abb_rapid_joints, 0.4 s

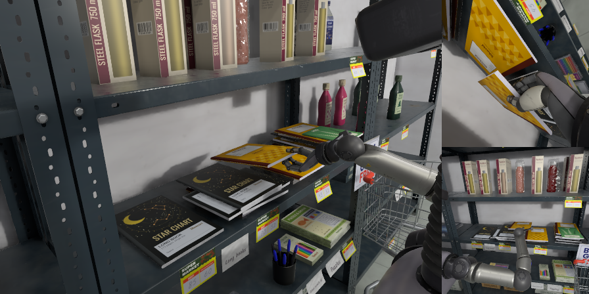R joints 141 101 57 114 70 46 20, 531 -402 124, 98 1 22, 22 0 -98, 5, tips 13 37 102, 18 54 105, 4 56 104, -10 55 102. Torso joints 594. Base. Camera 26 371 459, 68 -66 -32, -70 -71 -5
MoveAbsJ [140.9,100.7,57.1,114.2,69.8,46.1,20.3], vmax, fine, tool0;
g_MoveTo 5.1;
Set_thumb [13.1,37.3,102.3];
Set_index [18.1,54.3,104.7];
Set_middle [3.8,55.7,104.5];
Set_ring [-10.0,54.9,101.6];
Set_torso [593.8];
Set_base [0.0,0.0,0.0];

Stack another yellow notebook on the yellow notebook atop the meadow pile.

MoveAbsJ [143.9,109.6,64.1,98.0,89.1,52.2,-12.5], vmax, fine, tool0;
g_MoveTo 0.0;
Set_thumb [17.1,65.4,84.3];
Set_index [17.1,36.5,98.3];
Set_middle [4.0,46.5,101.0];
Set_ring [-10.6,52.4,100.5];
Set_base [0.0,0.1,0.0];
